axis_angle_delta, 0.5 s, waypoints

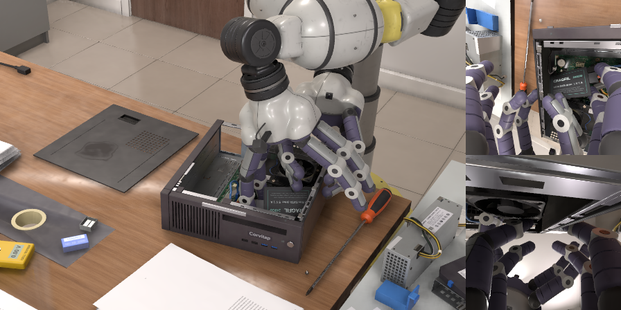R 884 356 106, 80 35 -50, -43 90 -5, 39, tips 30 -32 234, 29 32 235, -29 32 234, -29 -32 234. L 924 367 92, -13 36 -92, 22 -90 -38, 202, tips 29 118 234, 29 -115 234, -29 -116 234, -29 113 235. Camera 1924 924 930, -67 -50 -55, -61 79 2

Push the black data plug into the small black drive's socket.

right position: 0.0 -0.2 -0.2; rotation: 0.11 0.74 -0.67 0.3; gripper: 4.2; thumb: 0.0 -0.2 0.1; index: 0.0 0.0 0.0; middle: 0.0 0.1 0.0; ring: 0.0 0.0 0.0
left position: 0.7 -0.5 0.7; rotation: 0.90 0.35 -0.27 0.8; gripper: 20.1; thumb: 0.0 0.3 -0.2; middle: 0.0 0.0 0.1; ring: 0.0 -1.0 0.3
